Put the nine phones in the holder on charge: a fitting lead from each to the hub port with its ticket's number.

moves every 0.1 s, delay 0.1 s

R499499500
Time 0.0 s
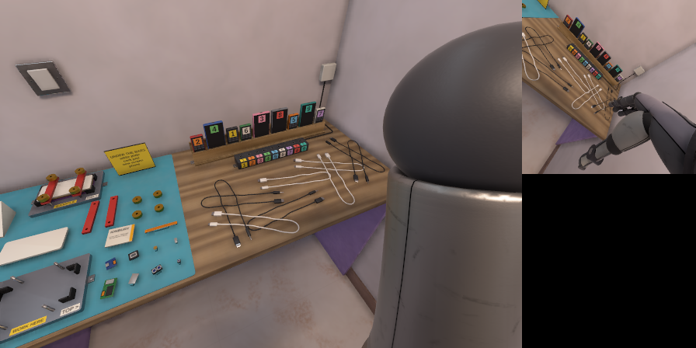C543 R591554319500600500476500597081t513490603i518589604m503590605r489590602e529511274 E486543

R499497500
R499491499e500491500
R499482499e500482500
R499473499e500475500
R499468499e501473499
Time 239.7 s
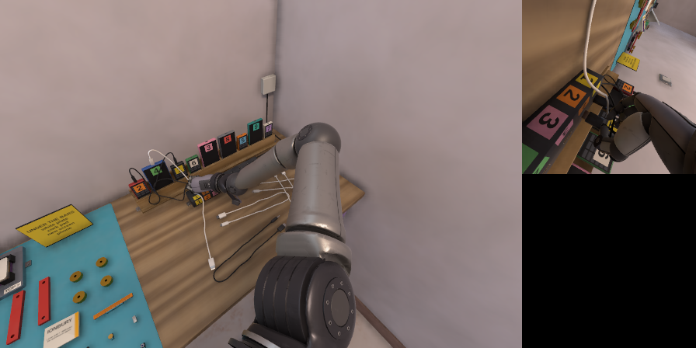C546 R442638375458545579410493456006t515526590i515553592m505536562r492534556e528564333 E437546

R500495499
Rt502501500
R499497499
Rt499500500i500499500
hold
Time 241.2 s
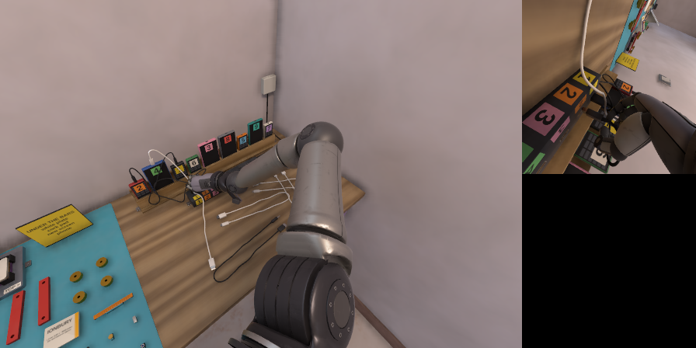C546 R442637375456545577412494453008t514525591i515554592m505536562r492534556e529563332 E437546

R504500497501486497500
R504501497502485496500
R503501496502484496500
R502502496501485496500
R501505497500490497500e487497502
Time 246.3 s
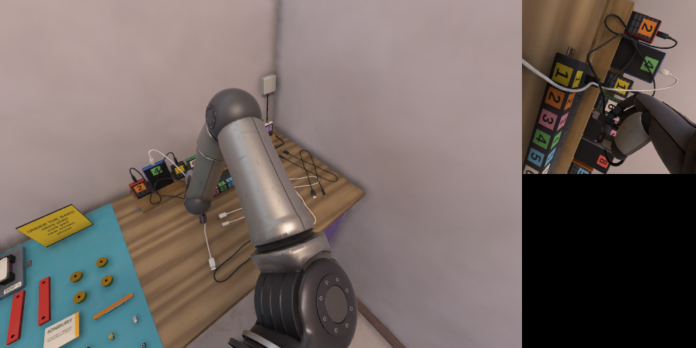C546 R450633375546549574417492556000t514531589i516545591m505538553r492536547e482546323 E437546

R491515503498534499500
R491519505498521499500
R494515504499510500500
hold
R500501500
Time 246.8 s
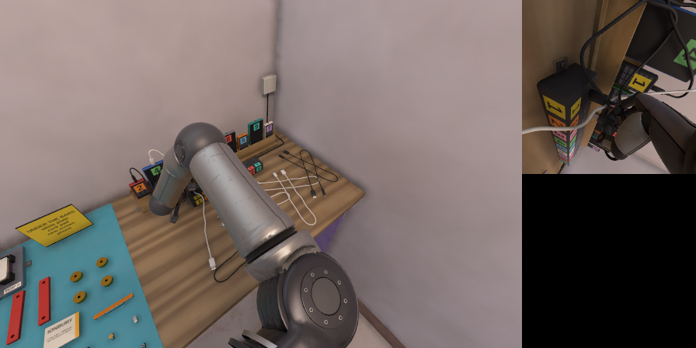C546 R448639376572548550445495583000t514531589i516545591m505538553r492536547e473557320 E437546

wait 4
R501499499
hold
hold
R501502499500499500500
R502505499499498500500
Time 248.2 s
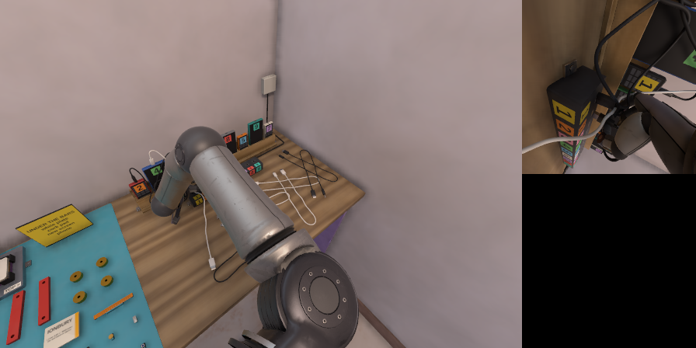C546 R448641376571549551444495583000t514531589i516545591m505538553r492536547e472558321 E437546

hold
R499499499
hold
R499500498
hold
R500500499
R500500499
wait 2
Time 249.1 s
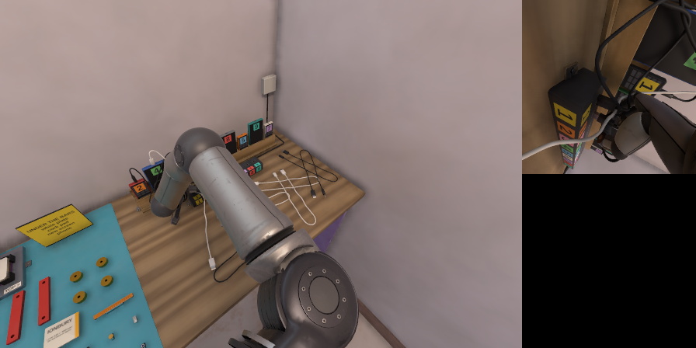C546 R447642376571549551444495583000t513531589i516545591m505538553r492536547e472559320 E437546

hold
R501500499
R501501499
hold
R500501499
R500501499
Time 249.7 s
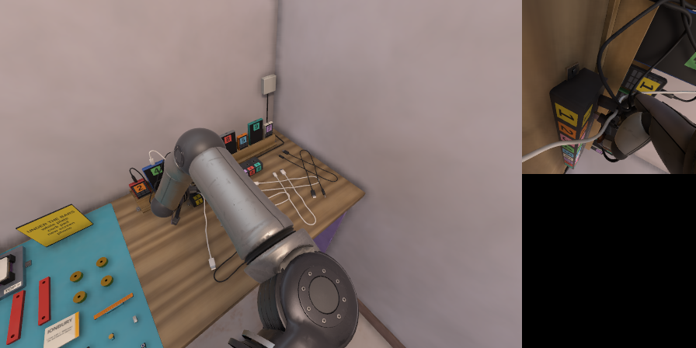C546 R447642376571549551444495583000t513531589i516545591m505538553r492536547e472559321 E437546

hold
hold
hold
R501499499
hold
R501499500
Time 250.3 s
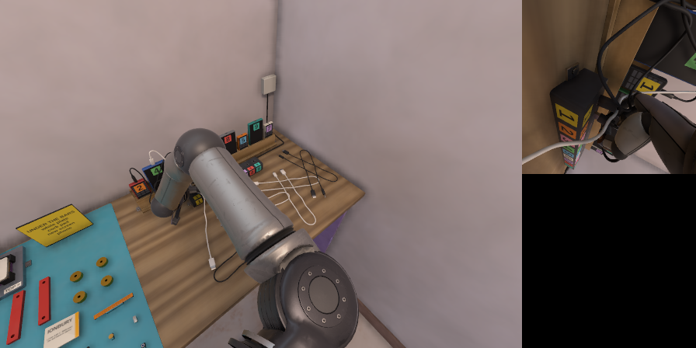C546 R448642376571549551444495583000t513531589i516545591m505538553r492536547e472559320 E437546

R501500500
hold
R501501499
R501502499
hold
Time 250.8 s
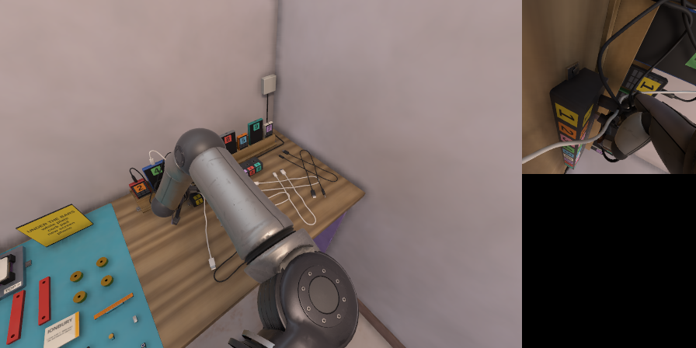C546 R448642376571549551444495583000t513531589i516545591m505538553r492536547e472559321 E437546

hold
R500501499
hold
hold
R500501498502499498500
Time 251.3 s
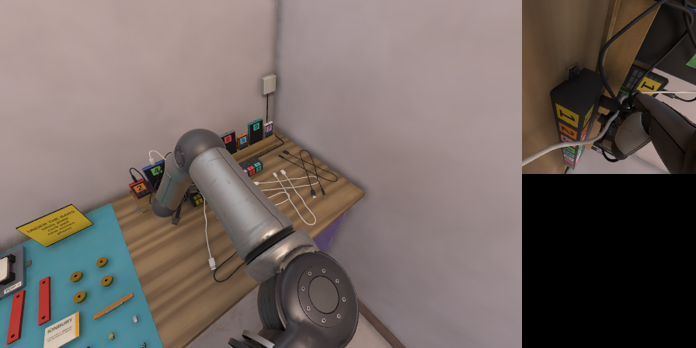C546 R448642377571549551444495583000t513531589i516545591m505538553r492536547e472559321 E437546

R499501498503499496500
R499501497504500494500
R499502497504500494500
R499502498504500494500
R499502498504500495500
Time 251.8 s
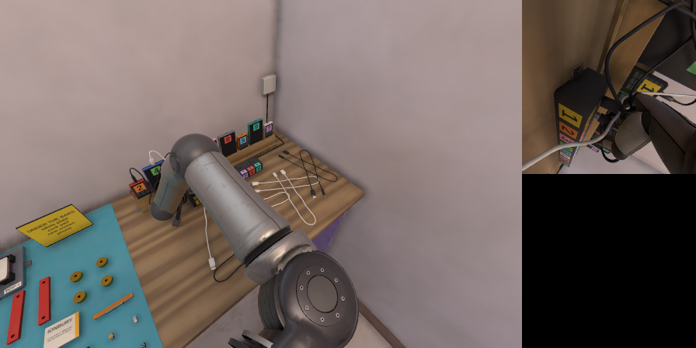C546 R447642376573542554443494582000t513532589i516545591m505538553r492536547e469562319 E437546

hold
hold
hold
R501503499t506523483i506478481
R501504499t506524482i506477480
R501505499
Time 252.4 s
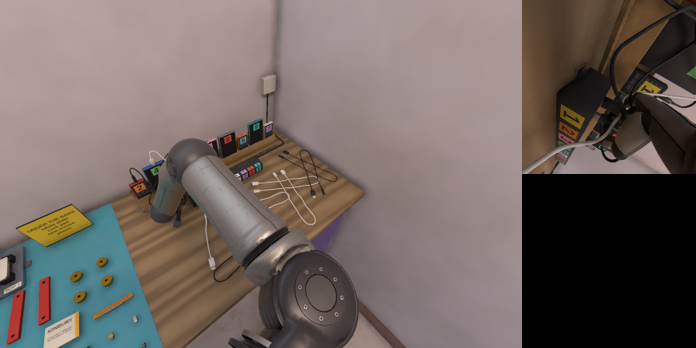C546 R447642376574539555443494582000t512532589i516545591m505538553r492536547e468563318 E437546

hold
hold
hold
hold
R501504497497500503500
R501504497494500506500t507522484i506477481
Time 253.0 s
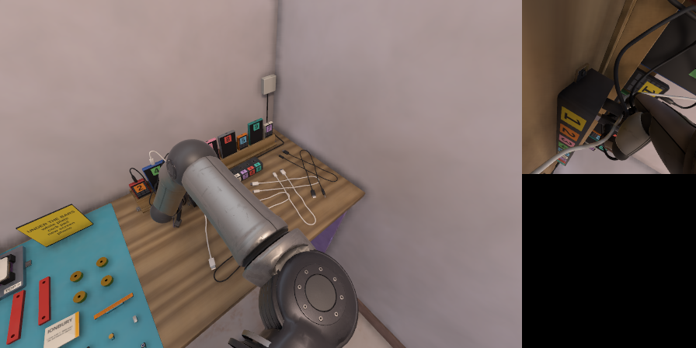C546 R447642377574539555443493582000t511533589i516545591m505538553r492536547e468563318 E437546

R502505497492500509500
R501505497491500510500
R501506496493499510500
R501507496496499508500
R501508495498499505500
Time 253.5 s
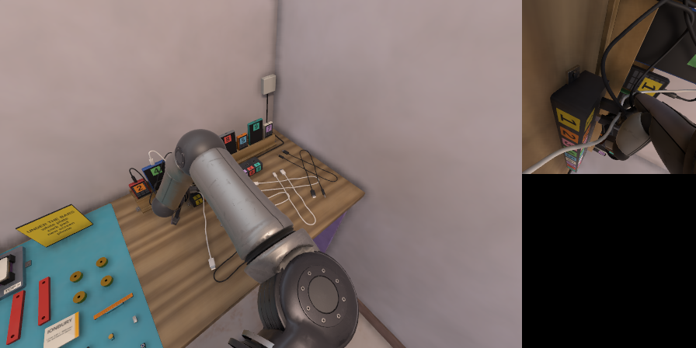C546 R447643377568554550444493583000t510533588i516545592m505538553r492536547e473559321 E437546

R500509495500500503500
R500509495501500502500t509521485i506477481
R500510495502500502500
hold
hold
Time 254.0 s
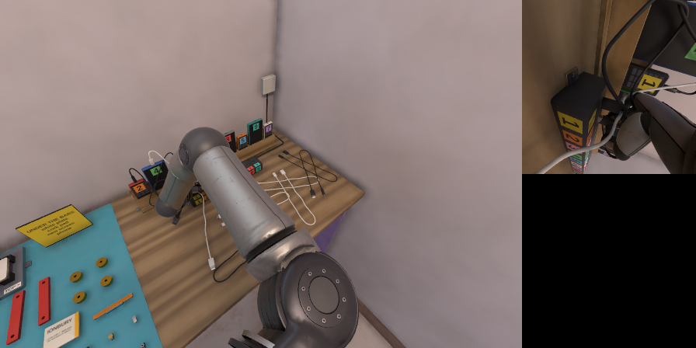C546 R447645377564557551445488583000t509533588i516545592m505538553r492536547e473560322 E437546

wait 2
R498508493t509520487i506478482
Rt509519488i505479483
R497507492i505479484
R497507491
R497507490
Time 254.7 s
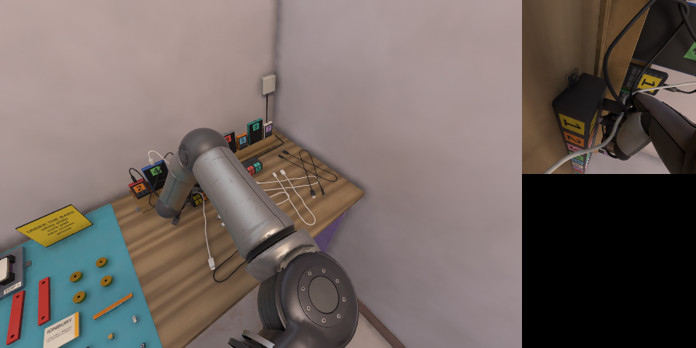C546 R447645377564557551445487583000t508534589i516546592m505538553r492536547e473560321 E437546

R496508490t509518488
hold
hold
hold
hold
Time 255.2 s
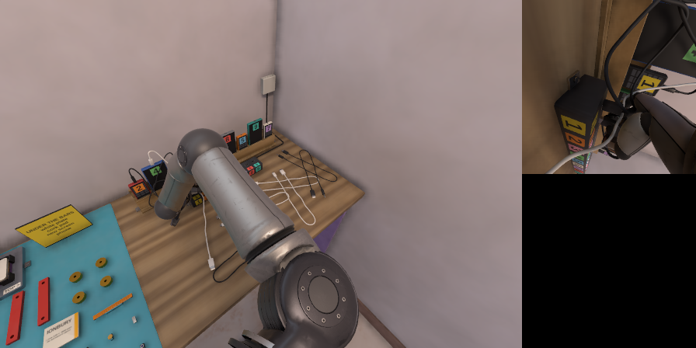C546 R446645376564557551445487583000t507534589i515546593m505538553r492536547e472560321 E437546

R498506493499499496500
R498504494499499494500t510517489i505479484
R498503494499499492500
R498502495500499492500t510516490i505480485
R499501496500499492500
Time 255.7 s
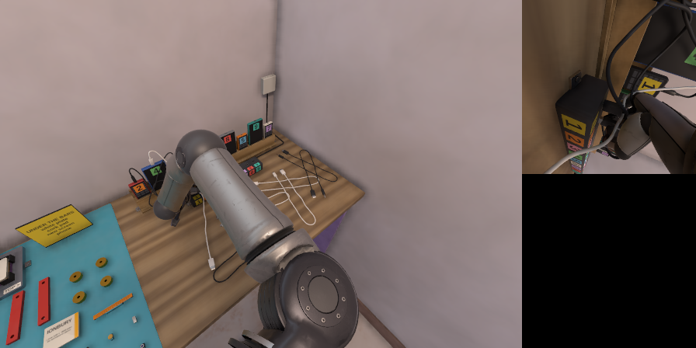C546 R447644376567553552444490583000t507534589i515546593m505538553r492536547e471560320 E437546

R499501496500499493500
R499500497500499494500t509516490
R500500497500499495500
hold
R500501497500500498500
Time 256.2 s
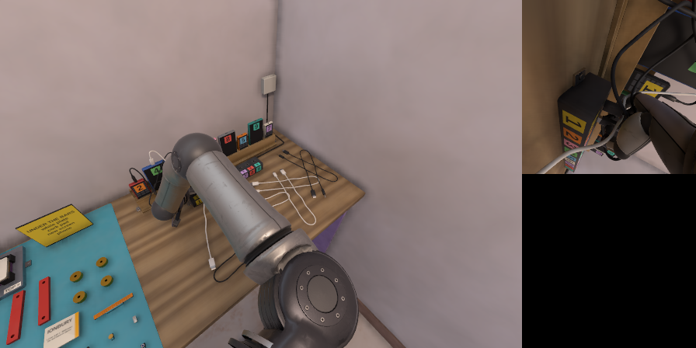C546 R447644376571547553443494582000t509533590i515546593m505538553r492536547e470561319 E437546

hold
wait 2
R500500497t508515491i504482487
R500500498t508514492i504483488
Rt507509495i503488492m500499502r500499502
Rt506500499i501499497m500498506r500499504
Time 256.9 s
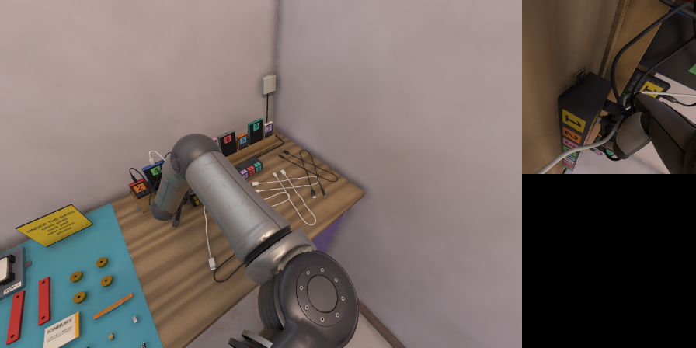C546 R447644376571547553443494582000t510532590i515546593m505538553r492536547e470561319 E437546

Rt505494500i500507498m500498507r500498507
Rt504493501i499508499m500500506r500498506
Rt502494501i498508500m500501506r500499504
Ri499505500m500500503r500500502
Rt500499500i499503500m500500502
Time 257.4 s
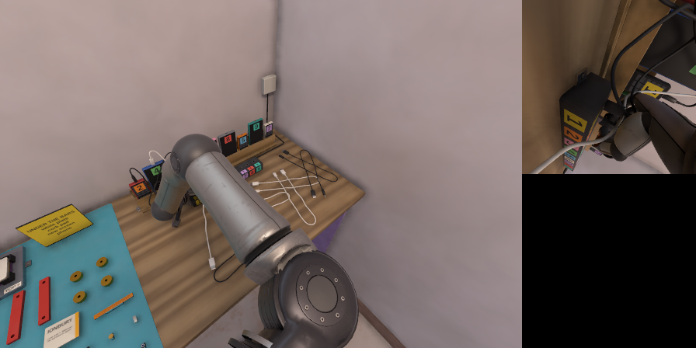C546 R447644376571547553443495582009t515525591i514555592m505536562r492534555e470561319 E437546

hold
R500497499499499500500t500504499i500497499m500501500
R500496499497497500500t500508497i501493497m500500498r500500498
R500495500496496500500t501510496i502490496m500500497
R500494499496496500500r500500497
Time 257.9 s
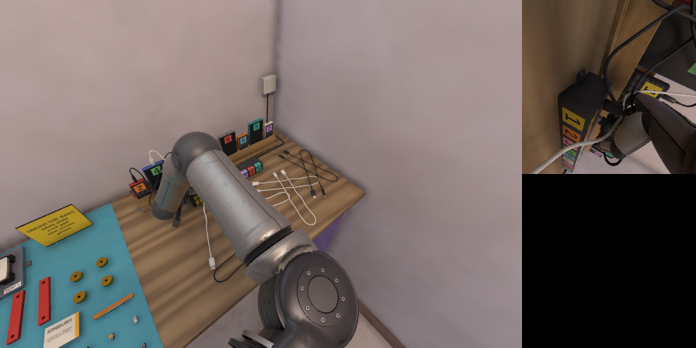C546 R447643376570548553441497580000t515530589i515550589m506536561r492534554e471559320 E437546

R500494499497497500500t499494502i499504503m500500502r500500502
R500495499498498500500t499493502m500500502r500500502
R500497499t499492502i499506503
R500498499499499500500t500497501i500502501
Rt500501500
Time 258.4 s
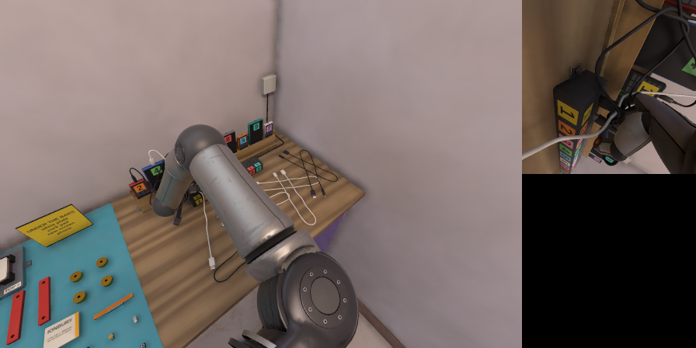C546 R447642376568550554438500579010t514524591i515555592m506536562r492534555e473557320 E437546

Ri500499499
hold
Rt500504500i500495500
hold
R501499500i501495500
Rt500502500i501494500
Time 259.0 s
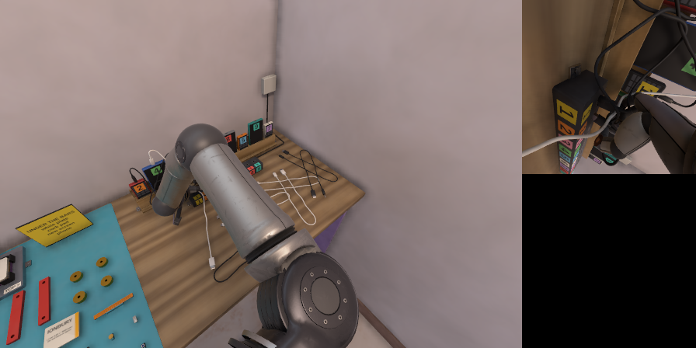C546 R446642376568550554438500578004t514527591i515551592m506536562r492534555e473557321 E437546

Rt500499500i501494500
Rt500497500i501494499
Ri501493498
Rt501505498i501496497
Rt502514494i502490493m500500498r500500498
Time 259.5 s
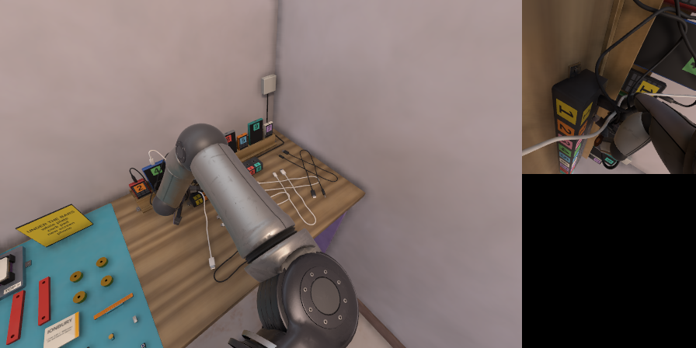C546 R447642376568550554438500578002t514525591i516543592m506536562r492534555e473557321 E437546

Rt502521488i503484487m500500497
Rt503522487i504482485r500500497
Rm500500497
Rr500500498
Rt503522486i504481484m500500497r500500498
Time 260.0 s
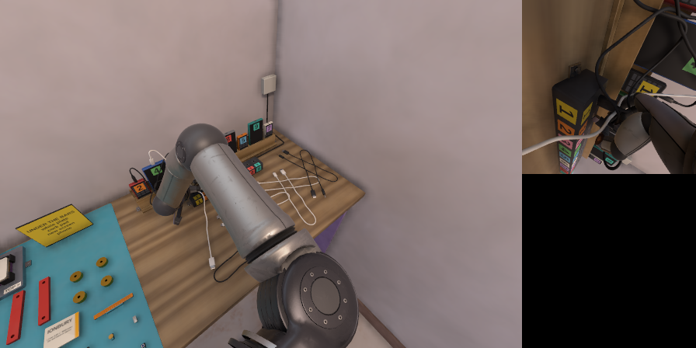C546 R447642376568550554438500578000t514528591i516544592m506536558r492534552e473557321 E437546

Rr500500498
R500500498501500499500
R499501498i505480483m500500498r500501498
R499502497502500498500
R499502496502500497500
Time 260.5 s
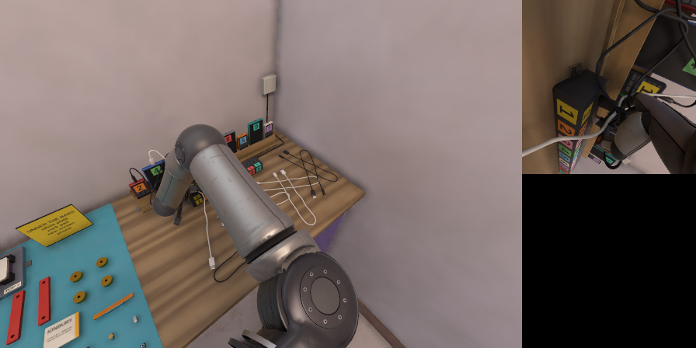C546 R446642376568549554438500578000t514529591i516544593m506536555r492534549e472558320 E437546

R499503495503500497500m500501498r500501498
R499503496503501497500
R499502496
R500502497500500498500
R500502498500500499500
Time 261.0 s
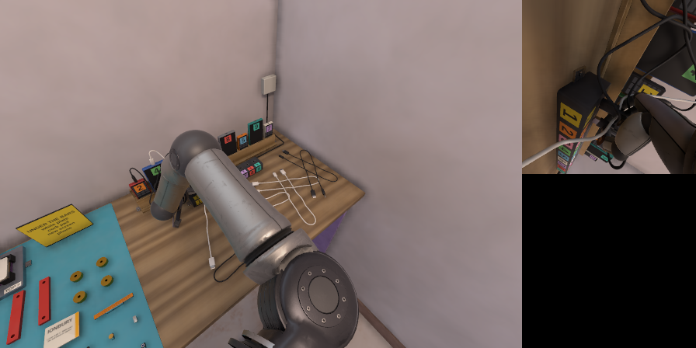C546 R446642375570544556438499579000t512529591i516545593m506537553r492536547e470559319 E437546

hold
R501501499
hold
hold
hold
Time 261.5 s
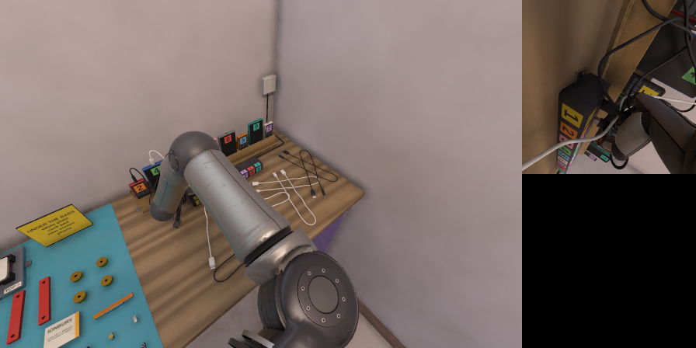C546 R446642375570544556438500579000t512529591i516545593m506538553r492536547e470559319 E437546

hold
hold
hold
hold
hold
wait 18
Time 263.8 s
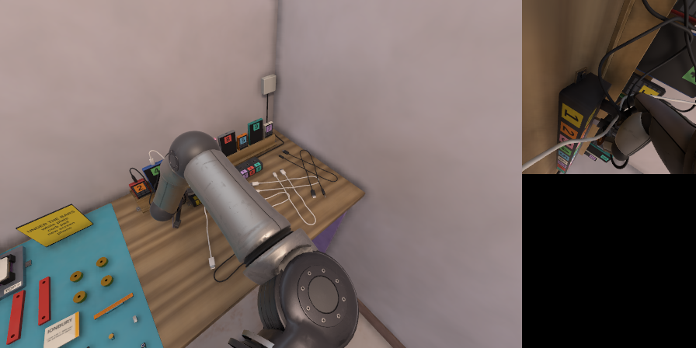C546 R446642375570544556438500579000t512529591i516545593m506537553r492536547e470559319 E437546

hold
hold
hold
hold
hold
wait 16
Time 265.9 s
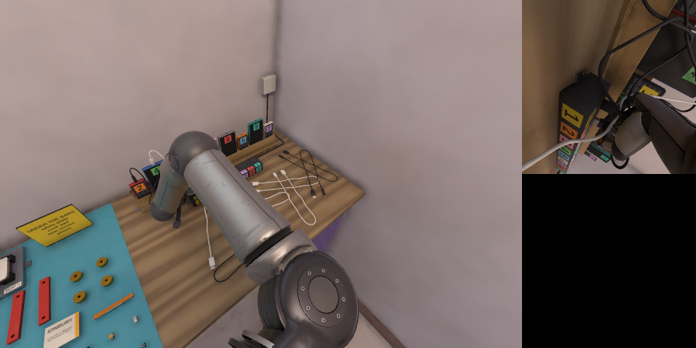C546 R446642375570544556438500579000t512529591i516545593m506537553r492536547e470559319 E437546

hold
hold
hold
hold
hold
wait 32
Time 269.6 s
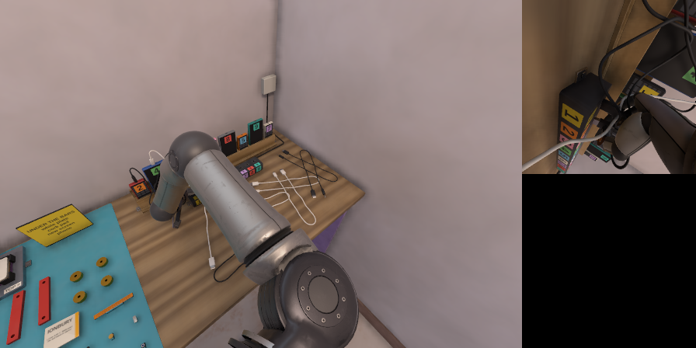C546 R446643375570544556438500579000t512529591i516545593m506537553r492536547e470559319 E437546

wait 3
R501499499
R500498499
R500496500
R500494500
hold
hold
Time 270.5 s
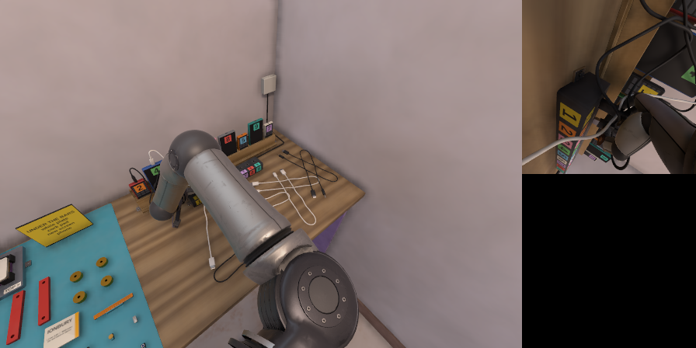C546 R446641375571544556438500579000t512529591i516545593m506537553r492536547e470558319 E437546

hold
hold
R500499499502498503500
R500500499504496505500
R500500499504496506500e505500504
R499500499504496506500
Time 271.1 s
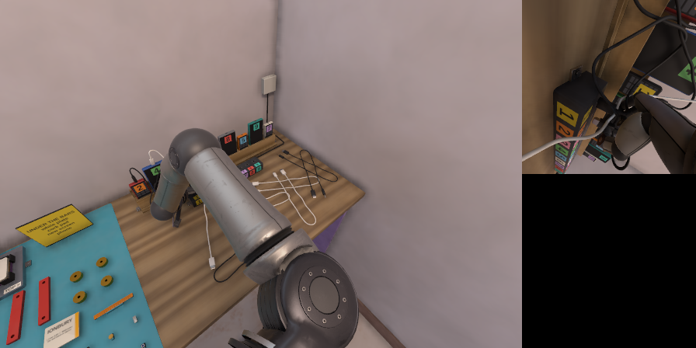C546 R446641375567545559436495577000t512529591i516545593m506537553r492536547e471558319 E437546

hold
R500500499
hold
hold
hold
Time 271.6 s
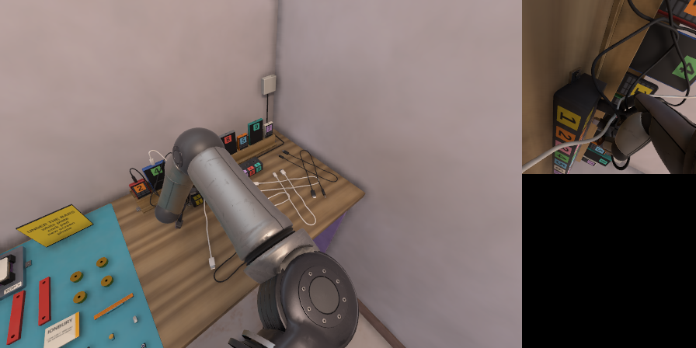C546 R445642376564546562434491575000t512529591i516545593m506537553r492536547e472559320 E437546

R500500499t506523485i506479481r500501500
R500502499
R500503498
R499503498
R499503498
R500503498500500501500
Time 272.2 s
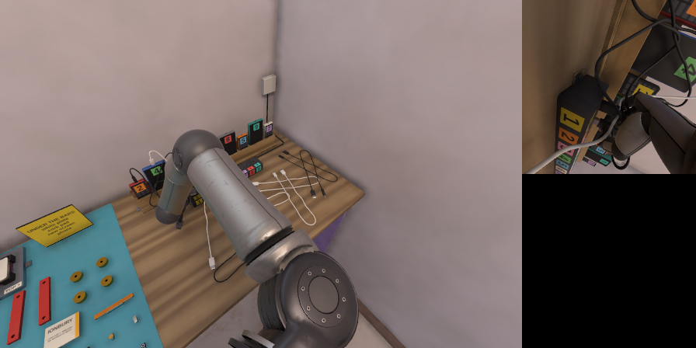C546 R445643376564546562434490575000t512529591i516545593m506537553r492537547e471559320 E437546

R500503498
hold
hold
hold
hold
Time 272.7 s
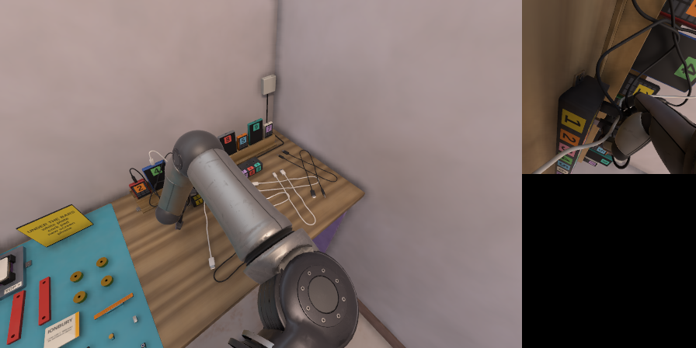C546 R445643376563547562435490575000t512529591i515545593m506537553r492537547e471560320 E437546

hold
R500502498499500500500
R500502497t506524483i506477479
R500503496498500501500
R500504496498500502500
R500505496i506477478
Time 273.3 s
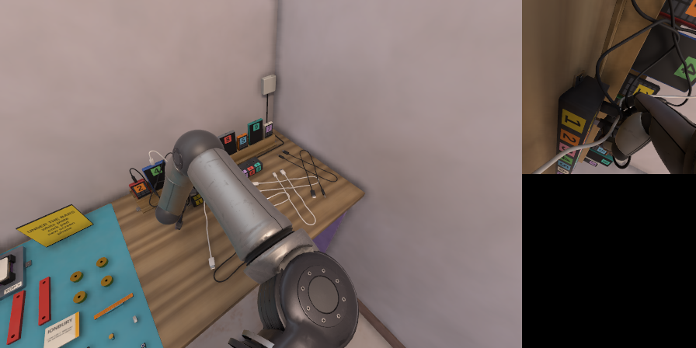C546 R445643375563548561435490575000t511530591i515545594m506537553r492537547e471560320 E437546

R501505497498500501500
R502504497
hold
hold
R502504497501500501500
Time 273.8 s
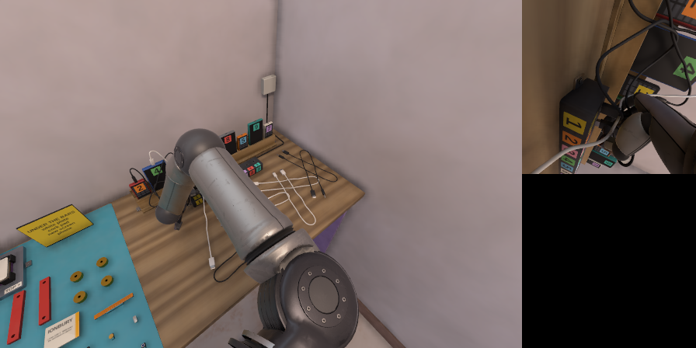C546 R445644375562550561435490575000t511530590i515545594m506538553r492537547e472559321 E437546

R503504497502500503500t507522485i506477479
R504504496502500504500
R504504496502500504500
hold
hold
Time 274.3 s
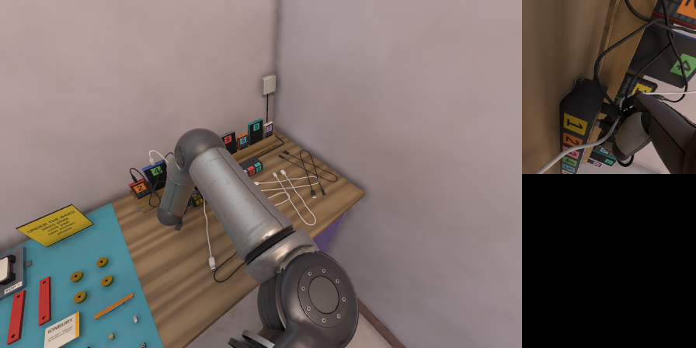C546 R445644375559551562436484575000t511531590i515546594m506538553r492537547e472559321 E437546

Rt507521486i506478480
hold
hold
R503504497499500500500t508524482i507475476
R503505498t508525481i507474474
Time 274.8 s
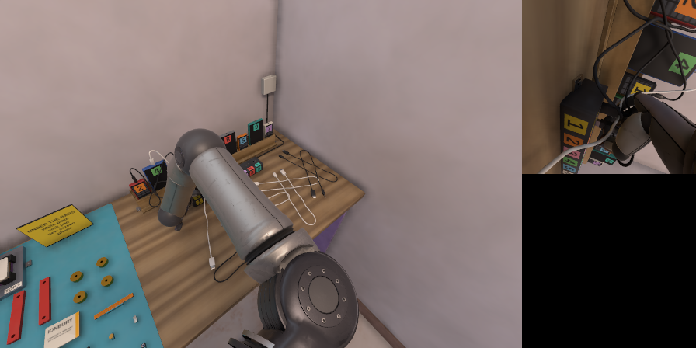C546 R445644375559551562436483575000t511531590i515546594m506538553r492537547e472559321 E437546

R503506498498500501500
R503506498498500501500
R503507498497500501500
R503507498497500501500
hold
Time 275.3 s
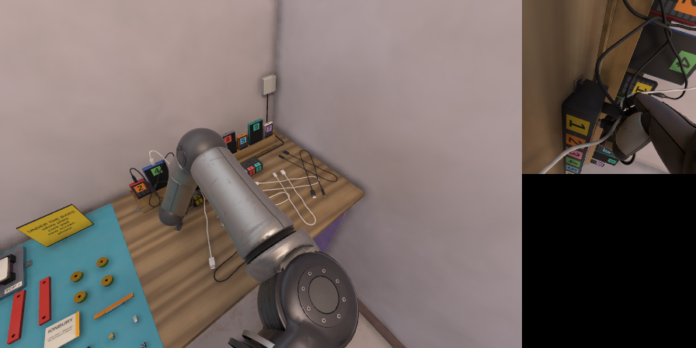C546 R445645375558554561436483575000t510532590i515547594m506538553r492537547e473559321 E437546

hold
hold
hold
hold
hold
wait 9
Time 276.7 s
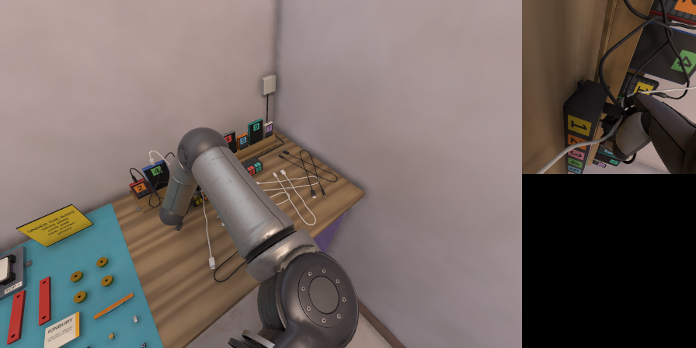C546 R445645375557555561436483575000t510532590i515547594m506538553r492537547e473559322 E437546

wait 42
R501501499t507521486i506475478
R500499499t506517489i505478482
R500498499t506514492i504481486
R500497499t505513493i503483488
Rt504505498i502492493m500500502r500499502
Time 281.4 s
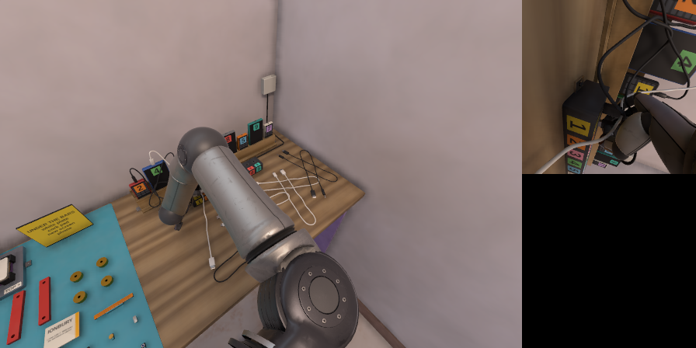C546 R445645375558555561436484575000t512531590i516546594m506538553r492537547e473559321 E437546

Rt502490502i499510499m500500505r500498505
Rt500480502i497523499m500499509r500499506
Rt499479502i496525500r500498506
Rt500485501i496521498m499500506r500499504
Rt500494499i497513497m499501504
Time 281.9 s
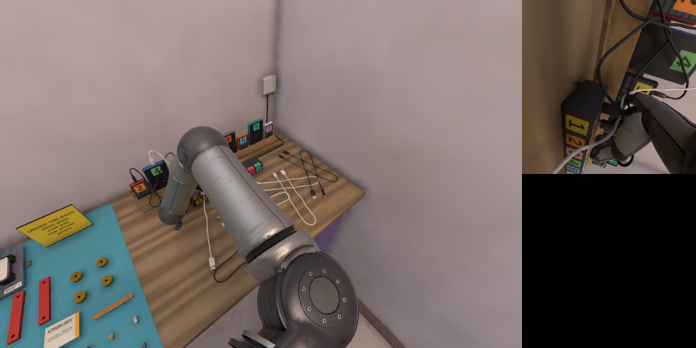C546 R445645375558555561436484575028t512512593i513568593m506536561r492534554e473559321 E437546

Rr500500501
Rm500500502
Ri499499500
Ri499497501
Ri500496501
